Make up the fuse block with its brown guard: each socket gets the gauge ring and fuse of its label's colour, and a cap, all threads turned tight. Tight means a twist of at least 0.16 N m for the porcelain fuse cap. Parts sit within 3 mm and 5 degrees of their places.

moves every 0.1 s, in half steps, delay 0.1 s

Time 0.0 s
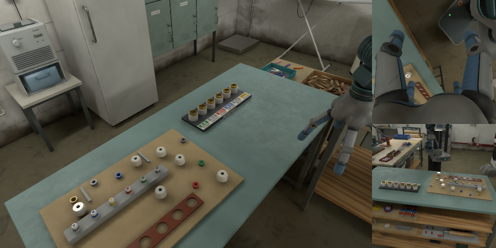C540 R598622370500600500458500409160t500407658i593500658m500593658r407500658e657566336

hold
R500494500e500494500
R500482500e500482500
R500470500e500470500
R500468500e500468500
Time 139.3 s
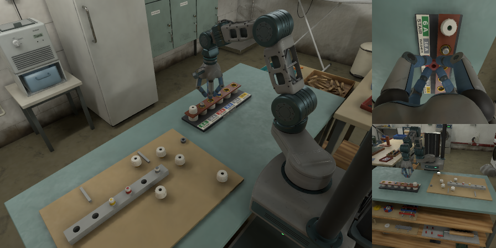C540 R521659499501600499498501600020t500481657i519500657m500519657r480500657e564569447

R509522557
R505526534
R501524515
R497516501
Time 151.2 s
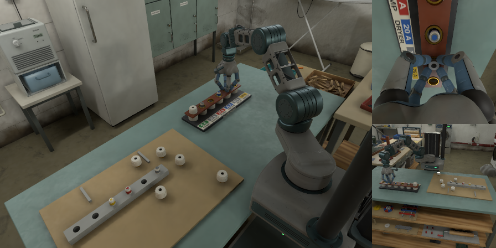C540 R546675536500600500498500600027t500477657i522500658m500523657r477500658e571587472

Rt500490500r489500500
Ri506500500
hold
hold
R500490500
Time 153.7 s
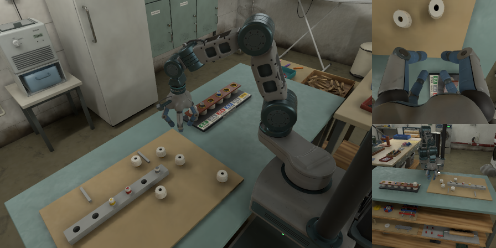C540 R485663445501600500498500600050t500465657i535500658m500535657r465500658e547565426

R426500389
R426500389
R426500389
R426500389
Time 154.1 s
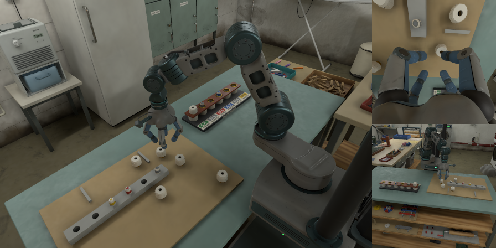C540 R471663425501600500498500600050t500465657i535500658m500535657r465500658e536567417

R426500389
R425500391
R429500392
R434502401
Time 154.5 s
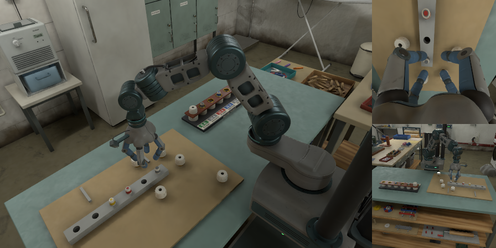C540 R453662399501600500498500600050t500465657i535500658m500535657r465500658e522572405

R441506412
R453512431
R466522449
R480526469
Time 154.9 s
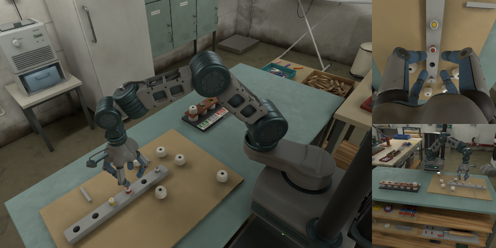C540 R442664382501600500498500600051t500465657i535500658m500535657r465500658e511578394

R490526486
R499518497
R500508500
hold
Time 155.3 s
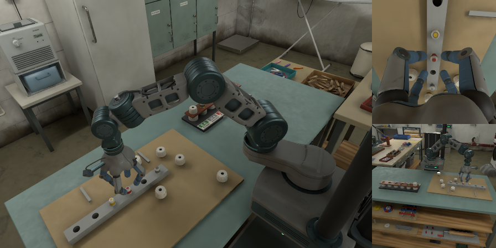C540 R440669379501600500498500600051t500465657i535500658m500535657r465500658e507581391

hold
R502518501t500505500i493500499m500494500r507500499
R502536501t500512500i487500499m500488500r513500499
R502542501i487500500m500488500r513500500
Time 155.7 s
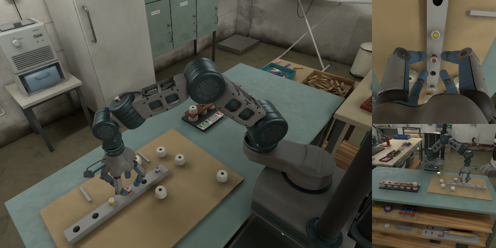C540 R440672379501600500498500600045t500468657i532500658m500532657r468500658e507581391

R502534501t500501499i497500499m500497499r503500499
R502522501t500505498i492500497m500491497r508500497
R500512500t500502500i497500499m500497499r503500499
Rt500507498i491500497m500491497r509500497
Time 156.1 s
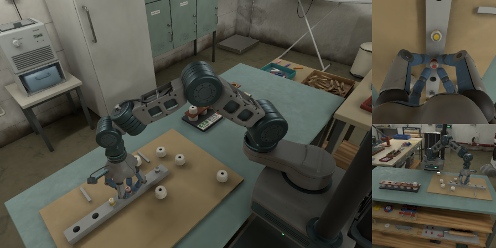C540 R440678379501600500498500600027t500476656i522500656m500522656r478500656e505583391

Rt500508497i488500495m500488495r512500495
Rt500500501i502500502m500502502r498500502
Rt500499501i499500500m500500501r501500500
Rt500502499i493500497m500494497r507500497
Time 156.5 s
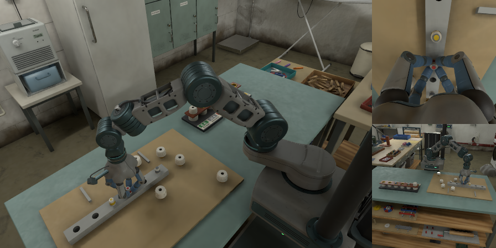C540 R440678379500600500498500600017t500481655i518500655m500517655r482500655e505584391

Rt500507496i487500493m500488493r513500493
Rm500489494
R500490500
R500472500i490500495r510500495e511496506
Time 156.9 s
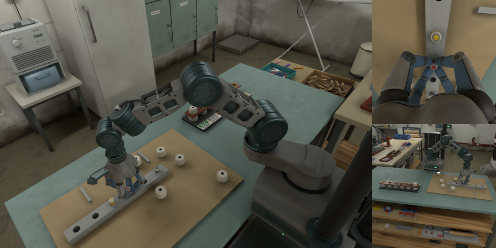C540 R440678379500600500498500600015t500482655i517500655m500516654r483500655e505584391

R501444503
R504416506
R517410528
R542430565m500491496
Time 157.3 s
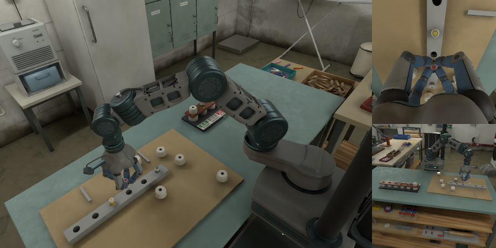C540 R441665380500600500498500600015t500482655i517500655m500516654r483500655e508581392

R560456601
R570480616
R572496616m500491495
R572500616
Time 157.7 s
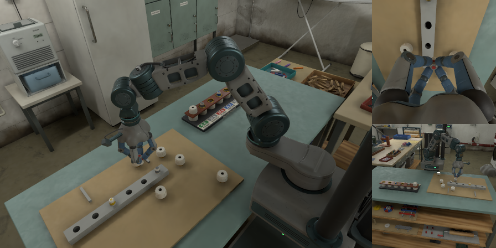C540 R453657400500600500498500600015t500482655i517500655m500516655r483500655e521572402

R571498618t500504498
R572500616
R572500616
R572500616
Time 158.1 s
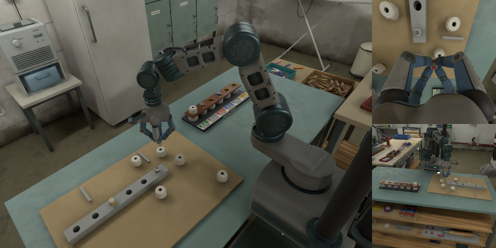C540 R468657424500600500498500600015t500482655i517500655m500516655r483500655e534567414

R574500617e555494553
R572500616
R572500616
R570498616
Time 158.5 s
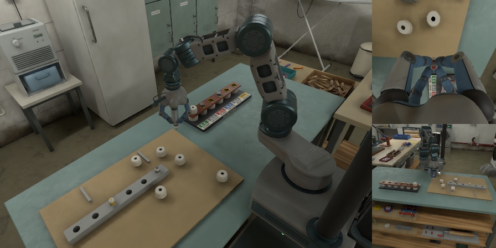C540 R484657449500600500498500600015t500482655i517500655m500516655r483500655e546566425

R572498616
R573500619i489500494
R572500616r511500494
R570500616
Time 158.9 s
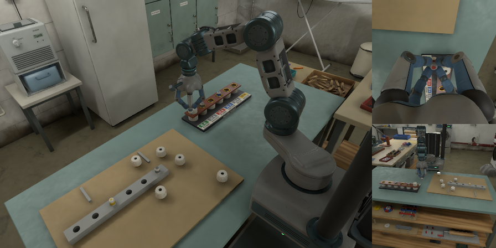C540 R497657470500600500498500600015t500482655i517500655m500516655r483500655e554566434

R571500614
R571500614
R565502605
R557504594
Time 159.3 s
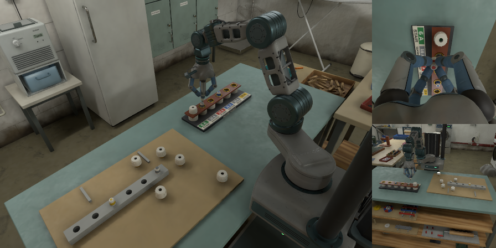C540 R514657497500600499498501600015t500482655i517500655m500516655r483500655e559569445

R547512575e517524545
R535522556
R523526536
R507526515
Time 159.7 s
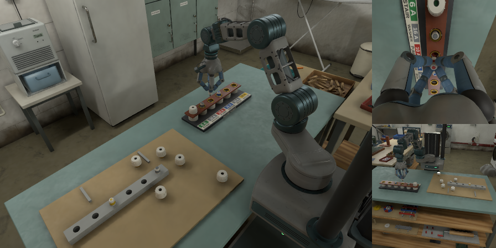C540 R523660511500600499498501600015t500482655i517500655m500516655r483500655e562574454

R499520502
hold
hold
hold
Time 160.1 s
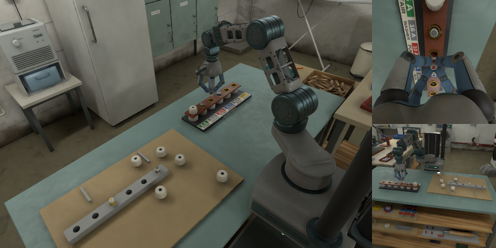C540 R523664512500600500498500600015t500482655i517500655m500516655r483500655e562575456

R501514498
R501528498
R501536498
R501536498
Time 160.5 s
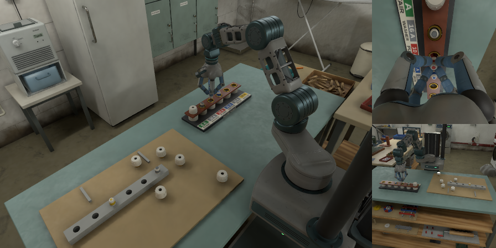C540 R523666512500600500498500600015t500482655i517500655m500516655r483500655e562576457

R500530500
R500522500
R500518500
R500514500m500492496
